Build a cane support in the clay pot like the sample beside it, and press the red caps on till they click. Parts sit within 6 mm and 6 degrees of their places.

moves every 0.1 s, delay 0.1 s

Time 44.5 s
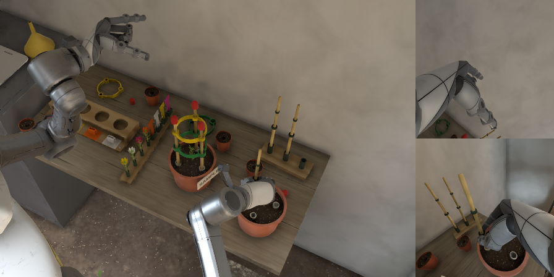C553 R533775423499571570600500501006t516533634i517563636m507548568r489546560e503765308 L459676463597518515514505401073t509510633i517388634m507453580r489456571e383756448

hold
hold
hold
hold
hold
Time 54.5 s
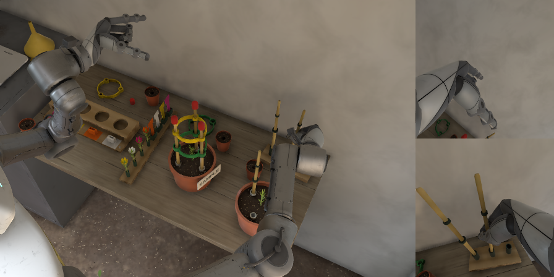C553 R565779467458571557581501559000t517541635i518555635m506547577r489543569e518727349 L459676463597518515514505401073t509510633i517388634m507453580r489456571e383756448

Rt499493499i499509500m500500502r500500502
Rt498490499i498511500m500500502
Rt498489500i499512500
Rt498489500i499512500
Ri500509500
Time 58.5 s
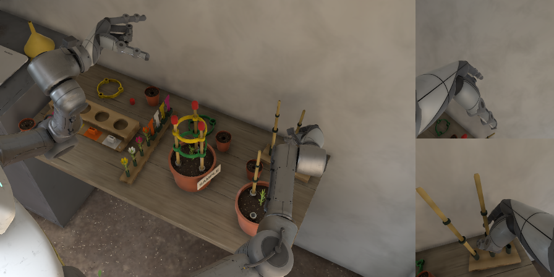C553 R565779467458571557581501559020t514525634i516576635m507547580r489543571e518727349 L459676463597518515514505401073t509510633i517388634m507453580r489456571e383756448

hold
hold
R497498492
R499499489
R501500487
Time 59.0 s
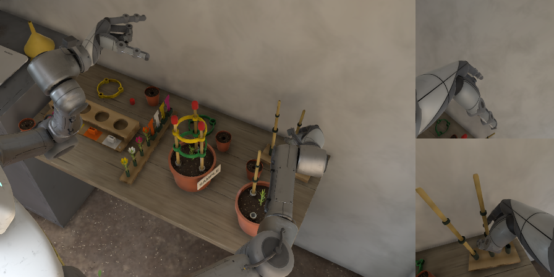C553 R566779466458571557581501559020t514525634i516576635m507547580r489543571e518727349 L459676463597518515514505401073t509510633i517388634m507453580r489456571e383756448

R501500488
R499499491
hold
hold
hold
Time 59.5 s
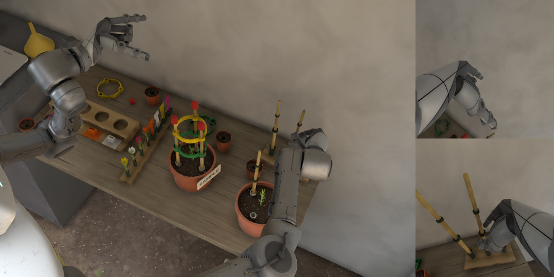C553 R568780464458571557581501559020t514525634i516576635m507547580r489543571e520728347 L460676463597518515514505401073t509510633i517388634m507453580r489456571e383756448

hold
hold
R495498495
hold
hold
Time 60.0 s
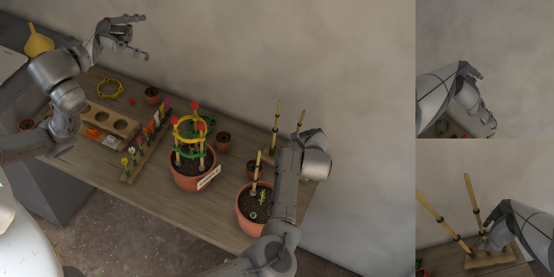C553 R568780463458571557581501559020t514525634i516576635m507547580r489543571e520728347 L459676463597518515514505401073t509510633i517388634m507453580r489456571e383756448

hold
hold
hold
hold
hold
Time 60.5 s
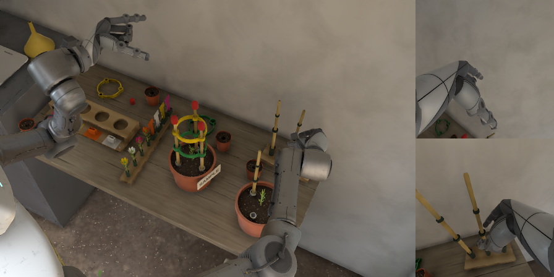C553 R568780463458571557581501559020t514525634i516576635m507547580r489543571e520728347 L459676463597518515514505401073t509510633i517388634m507453580r489456571e383756448

hold
hold
hold
hold
hold
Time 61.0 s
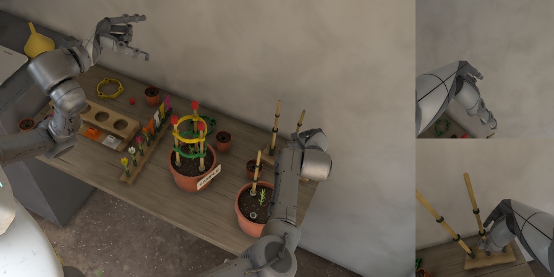C553 R568780463458571557581501559020t514525634i516576635m507547580r489543571e520728347 L459676463597518515514505401073t509510633i517388634m507453580r489456571e383756448

hold
hold
hold
hold
R495498495500502500500
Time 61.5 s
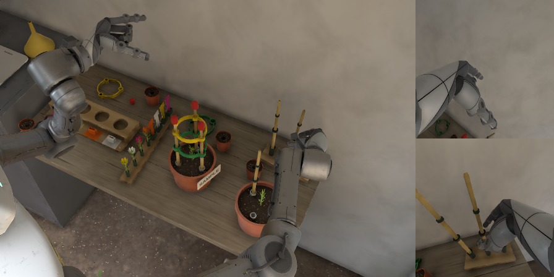C553 R568780463458571557581501559020t514525634i516576635m507547580r489543571e520728347 L459676463597518515514505401073t509510633i517388634m507453580r489456571e383756448

Rt501504500i500497500
R495498494t501505500i500496500
R495497495
Rt501504500i500496500
Rt501503500i500496500
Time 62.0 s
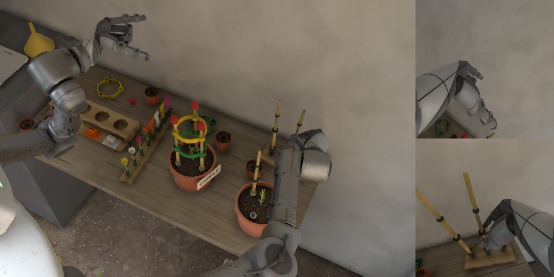C553 R568780463458570557581500559013t515530634i516573635m507547580r489543571e520728346 L459676463597518515514505401073t509510633i517388634m507453580r489456571e383756448

Rt501503500i500496500
Rt500503500i500496500
Rt500503500i500496500
Rt500503500i500495500
Rt500504500i500495500
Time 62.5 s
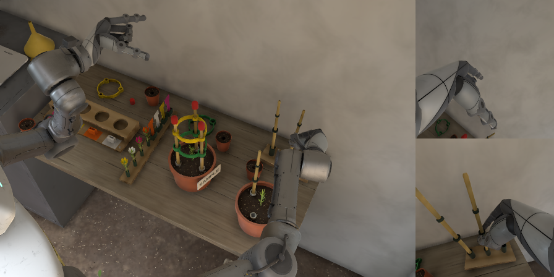C553 R568780463458570557581500559007t516534634i517568635m507547580r489543571e520728346 L459676463597518515514505401073t509510633i517388634m507453580r489456571e383756448

Rt500503499i500496499
Rt500509497i501492497m500500498r500500498
Rt501514495i502487495m500500496r500500497
Rt501514496r500500497
Rt501514496i502487496m500500497r500500497
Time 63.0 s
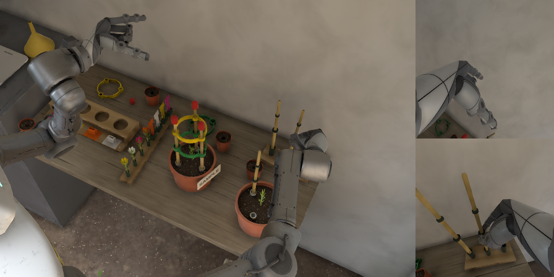C553 R568780463458570557581500559005t516535634i517565635m507547577r489544569e520728346 L459676463597518515514505401073t509510633i517388634m507453580r489456571e383756448

Rt501512497i502489497m500500497r500500497
Rt500507498i501494498m500500497r500500497
Rt500506499i501495499m500500497r500501497
Rt500506498m500500497r500501497
Rt500506498m500500497
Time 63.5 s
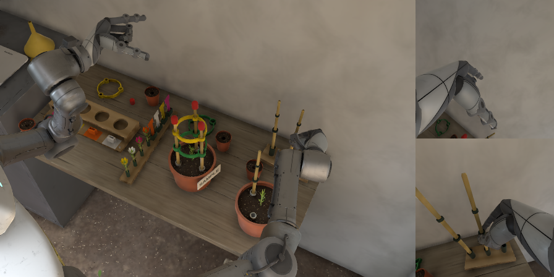C553 R567780463458570557581500559005t516535634i517566635m507547573r489544565e520728346 L459676463597518515514505401073t509510633i517388634m507453580r489456571e383756448

Rt500506498r500501499
hold
R495492496
R495483496499501499500
R496473496
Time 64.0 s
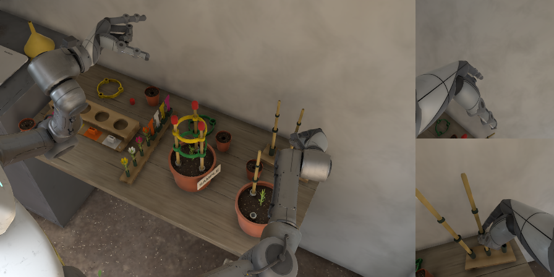C553 R567778463458570557581500559005t516535634i517566636m507547570r489545563e520728346 L460676463597518515514505401073t509510633i517388634m507453580r489456571e383756448

R497467496e516482487
R497468495
R496474493
R493478486499501498500t501507498i501492497
R490479477t501509498i501490497m500501499r500501499
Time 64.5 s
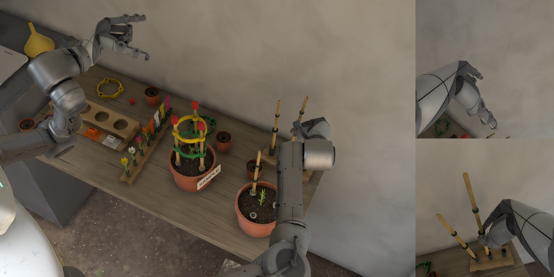C553 R567764462458571557581500559005t516535634i517566636m507547570r489545563e525723341 L459676463597518515514505401073t509510633i517388634m507453580r489456571e383756449

R486479467t501510497i501489496m500501498r500501498e520493451
R482480459499500499500t501512497i502489496
R479482453499499499500t501513496i502487496
R478484451t501514496i502487496m500500499
R477487451t501514496
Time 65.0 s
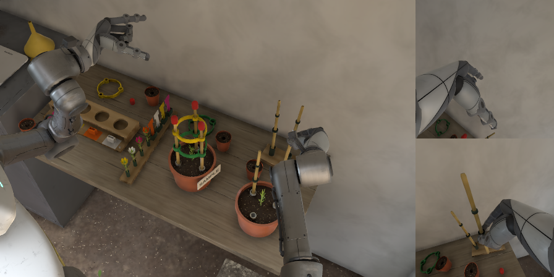C553 R559753443458570558582501557005t516535634i517565635m507548569r489546561e532723319 L460676463597518515514505401073t509510633i517388634m507453580r489456571e383756449

R477488451t501514496e508484435
R478489454t501514496e505481437
R480488458t501514496e503477442
R482491466t501514496e501478450
R486493476t501513496e501477459
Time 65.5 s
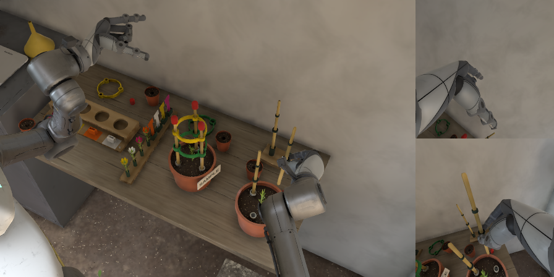C553 R551745419460571559582498557005t516536634i517565635m507548568r489546561e534721293 L459676463597518515514505401073t509510633i517388634m507453580r489456571e383756448

R489498486t501513496e501480469
R493501494t501511496i502489496e501483478
Rt500507498i501493498e500488483
Rt500505499i501495499m500500501
Rr500500501
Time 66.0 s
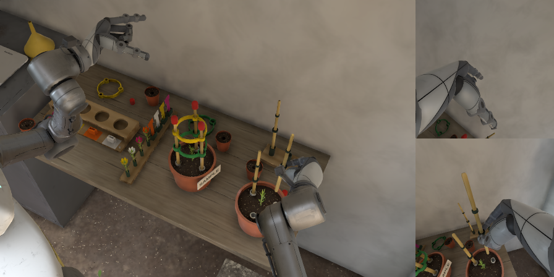C553 R549743413459571558581499558005t516535634i517565635m507548568r489546561e534717285 L459676463597518515514505401073t509510633i517388634m507453580r489456571e383756449

Ri501494498m500500502
hold
hold
hold
R494504502499500500500
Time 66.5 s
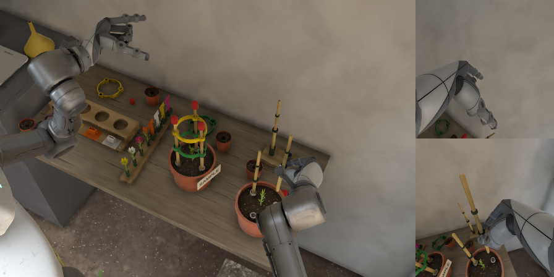C553 R549743413459571558581499558006t516535634i517565635m507548570r489546562e534717285 L459676463597518515514505401073t509510633i517388634m507453580r489456571e383756449

R493505503
hold
hold
hold
hold
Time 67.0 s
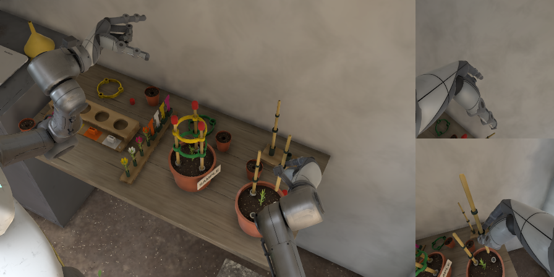C553 R548744413460571558582499558006t516535634i517565635m507548570r489546562e533718286 L459676463597518515514505401073t509510633i517388634m507453580r489456571e383756449

hold
hold
hold
hold
hold
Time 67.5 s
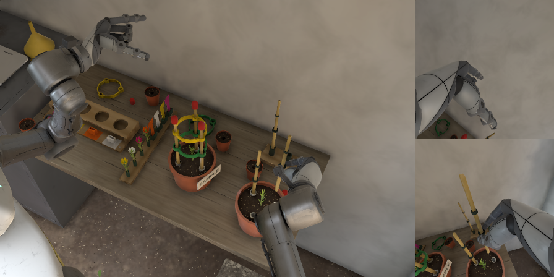C553 R548743413460571558582499558006t516535634i517565635m507548570r489546562e533718286 L459676463597518515514505401073t509510633i517388634m507453580r489456571e383756449

hold
hold
hold
hold
hold
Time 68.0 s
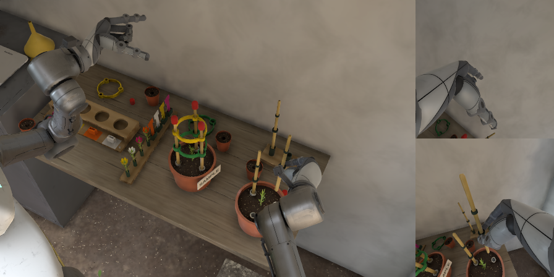C553 R548743413460571558582499558006t516535634i517565635m507548570r489546562e533718286 L459676463597518515514505401073t509510633i517388634m507453580r489456571e383756449

Rt501507498i500495499r500499501
hold
hold
hold
hold
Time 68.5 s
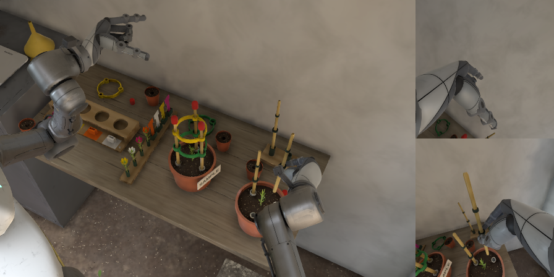C553 R548743413460571558582499558005t516536634i517566636m507548570r489545562e533718286 L459676463597518515514505401073t509510633i517388634m507453580r489456571e383756449

hold
hold
hold
hold
hold
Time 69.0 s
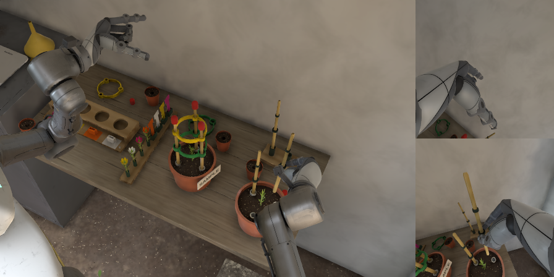C553 R548743413460571558582499558005t516536634i517567636m507548570r489545562e533718286 L459676463597518515514505401073t509510633i517388634m507453580r489456571e383756449

Rt500505499i501493498
hold
hold
hold
hold
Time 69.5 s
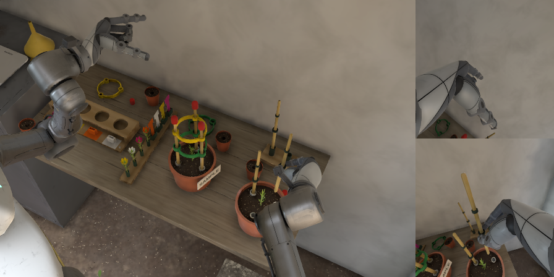C553 R548743413460571558582499558006t516535634i517566635m507548570r489545562e533718286 L459676463597518515514505401073t509510633i517388634m507453580r489456571e383756449

hold
hold
hold
hold
hold
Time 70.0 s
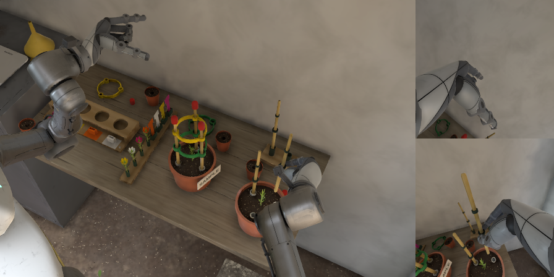C553 R548743413460571558582499558006t516535634i517566635m507548570r489545562e533718286 L459676463597518515514505401073t509510633i517388634m507453580r489456571e383756449

hold
hold
hold
hold
R496512501498499500500
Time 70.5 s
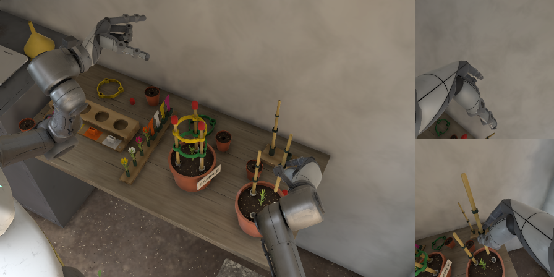C553 R548743413460571558582499558006t516535634i517566635m507548570r489545562e533718286 L459676463597518515514505401073t509510633i517388634m507453580r489456571e383756449

R498520500497499500500
R499525500496499501500
R499525500496500501500
R498523500
R497521500497499500500
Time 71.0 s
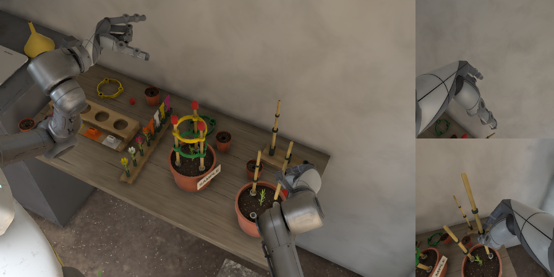C553 R549753413459573555582502558006t516535634i517566635m507548570r489545562e533721286 L459676463597518515514505401073t509510633i517388634m507453580r489456571e383756449

R496518500
R496515501
R495513501499500500500e501492488
R495513501e501492488
R495516501
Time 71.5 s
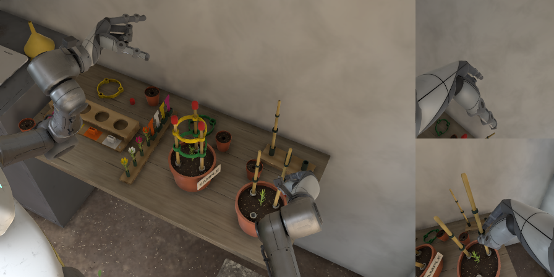C553 R550760412459573554582503558006t516535634i517566635m507548570r489545562e531724286 L459676463597518515514505401073t509510633i517388634m507453580r489456571e383756449

R495521501
R495527501
R495529501
R495528501
R495523500
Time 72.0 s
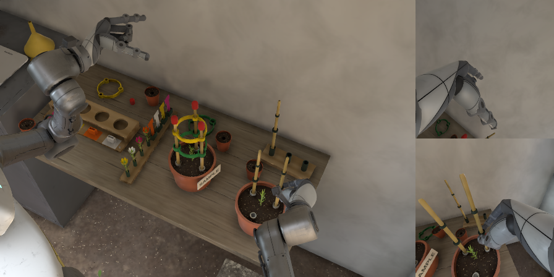C553 R550770412459573554582503558006t516535634i517566635m507548570r489545562e529730287 L459676463597518515514505401073t509510633i517388634m507453580r489456571e383756449

R495515501
R494507501
R494503501
hold
hold
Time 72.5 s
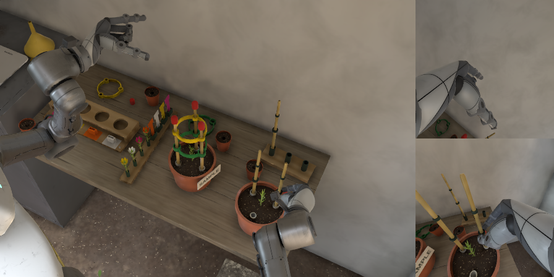C553 R550775412459573554582503557006t516535634i517566635m507548570r489545562e527734287 L459676463597518515514505401073t509510633i517388634m507453580r489456571e383756449

hold
hold
hold
hold
hold
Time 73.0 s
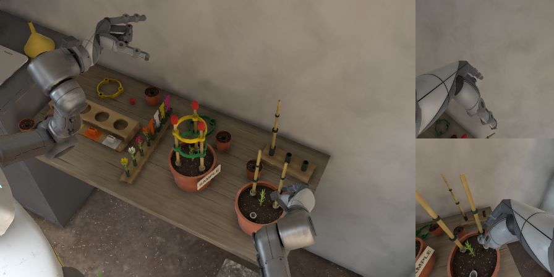C553 R550775412459573554582503557006t516535634i517566635m507548570r489545562e527734287 L459676463597518515514505401073t509510633i517388634m507453580r489456571e383756449

Rt500506498
hold
hold
hold
hold
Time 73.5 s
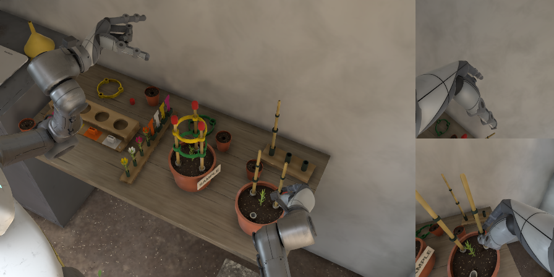C553 R550775412459573554582503557006t516535634i517566635m507548570r489545562e527734287 L459676463597518515514505401073t509510633i517388634m507453580r489456571e383756449

hold
hold
hold
hold
hold
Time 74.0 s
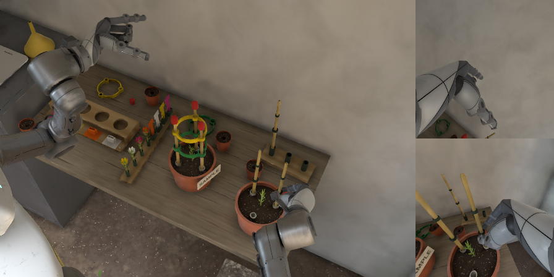C553 R550775412459573554582503557006t516535634i517566635m507548570r489545562e527734287 L459676463597518515514505401073t509510633i517388634m507453580r489456571e383756449

hold
hold
hold
hold
Rt500506498
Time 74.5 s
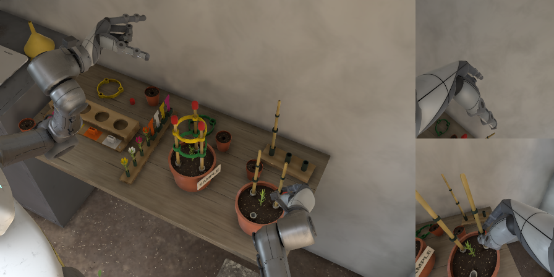C553 R550775412459573554582503557006t516535634i517566635m507548570r489545562e527734287 L459676463597518515514505401073t509510633i517388634m507453580r489456571e383756449

Rt500506498
Rt500506498
Rt500506499
Rt500506499
Rt500506499
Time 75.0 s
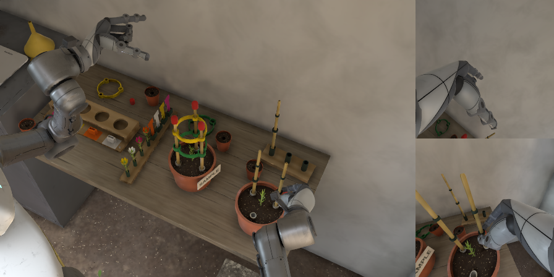C553 R550775412459573554582503557006t516535634i517566635m507548570r489545562e527734287 L459676463597518515514505401073t509510633i517388634m507453580r489456571e383756449

Rt500506498
Rt500506498
Rt500506498
Rt500506498
Rt500506498
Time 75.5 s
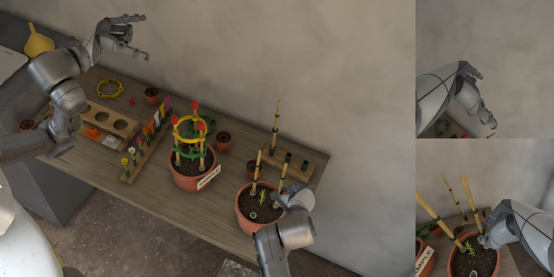C553 R550775412459573554582503557006t516535634i517566635m507548570r489545562e527734287 L459676463597518515514505401073t509510633i517388634m507453580r489456571e383756449

Rt500506498
Rt500506499
Rt500506499
Rt500506499
Rt500506498
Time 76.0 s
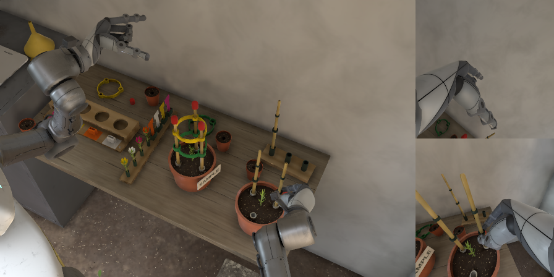C553 R550775412459573554582503557006t516535634i517566635m507548570r489545562e527734287 L459676463597518515514505401073t509510633i517388634m507453580r489456571e383756449

Rt500506498
Rt500506498
Rt500506498
Rt500506499
Rt500506499
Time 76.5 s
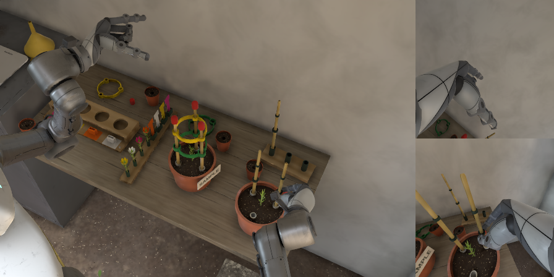C553 R550775412459573554582503557006t516535634i517566635m507548570r489545562e527734287 L459676463597518515514505401073t509510633i517388634m507453580r489456571e383756449

Rt500506499
Rt500506498
Rt500506498
Rt500506498
Rt499506498
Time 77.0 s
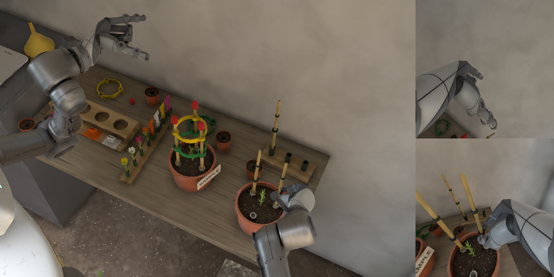C553 R550775412459573554582503557006t516535634i517566635m507548570r489545562e527734287 L459676463597518515514505401073t509510633i517388634m507453580r489456571e383756449

Rt499506498
Rt499506498
Rt499506499
Rt499506499
Rt499506499
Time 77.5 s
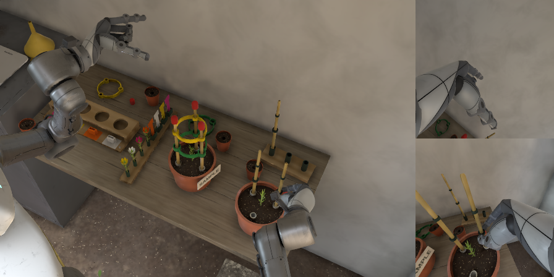C553 R550775412459573554582503557006t516535634i517566635m507548570r489545562e527734287 L459676463597518515514505401073t509510633i517388634m507453580r489456571e383756449

Rt499506498
Rt499506498
Rt499506498
Rt499506498
Rt499506498
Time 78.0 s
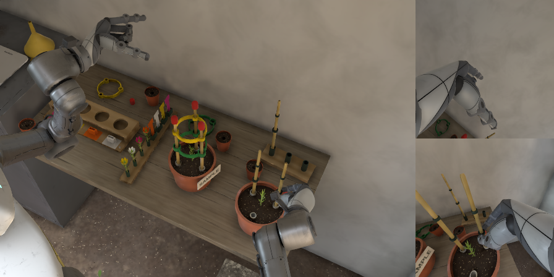C553 R550775412459573554582503557006t516535634i517566635m507548570r489545562e527734287 L459676463597518515514505401073t509510633i517388634m507453580r489456571e383756449

Rt499506499i501495499
R495503501t500503500i501498500
R495504501t500499500i499500500
Ri499500500
Ri500501500
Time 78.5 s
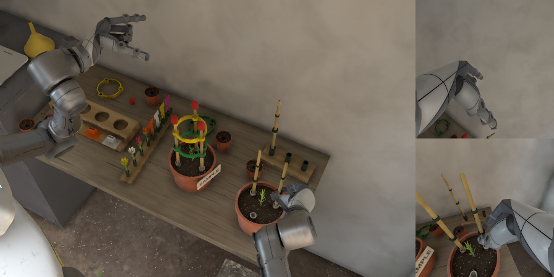C553 R550775412459573554582503557007t516534634i517567636m507548570r489545562e527734287 L459676463597518515514505401073t509510633i517388634m507453580r489456571e383756449

Rt500499500
Rt500498500i500502500
Rt499494500i499506499m500499501r500500501
Rt498491500i499509499m500499505r500499505
R498499495t498489500i499512500m500500505r500499506
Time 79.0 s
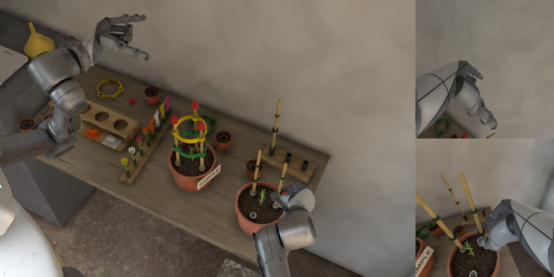C553 R550775412459573554582503557013t515530634i516571635m507548571r489545563e527734287 L459676463597518515514505401073t509510633i517388634m507453580r489456571e383756449

R503495488t499491500i500510500m500500505r500499506
R509490480m500501504r500499504
R513486475499500501500m500499505
R514479478500503501500
R513471485501505500500r500500501
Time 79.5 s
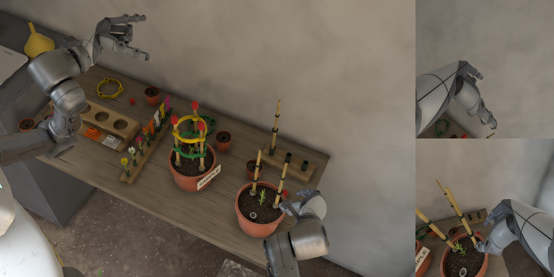C553 R557769403460573555583503556029t514520634i516582635m507547579r489543570e529727280 L459676463597518515514505401073t509510633i517388634m507453580r489456571e383756449

R509462496501508500500
R507453506501511500500e506476493
R503449515502513500500e507480502
R500449521502514500500e506487508
R497451525503515500500e505495514
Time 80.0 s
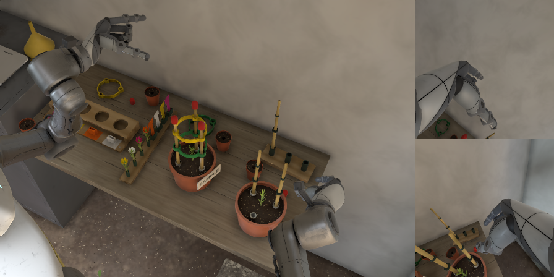C553 R563748403471571564591501541029t513519634i516582635m507547580r489543571e531719277 L459676463597518515514505401073t509510633i517388634m507453580r489456571e383756449

R495453528503515500500e506495519
R493457533503516500500e506496526
R491461538503516500500
R488471543503516500500
R485482546503515500500
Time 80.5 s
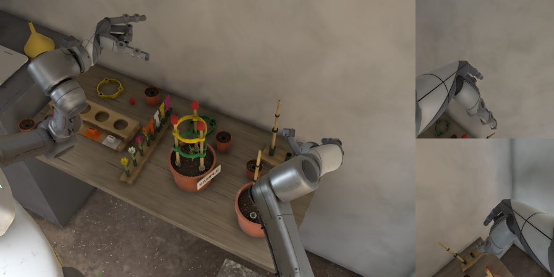C553 R563721420492566575599499511029t513519634i516582635m507547580r489543571e535719298 L460676463597518515514505401073t509510633i517388634m507453580r489456571e383756449

R481499548502515500500e493511540
R478513549503515500500e488516538
R476525547503515500500e483522534
R476534544503514500500e480525529
R479541539502513500500e480526522
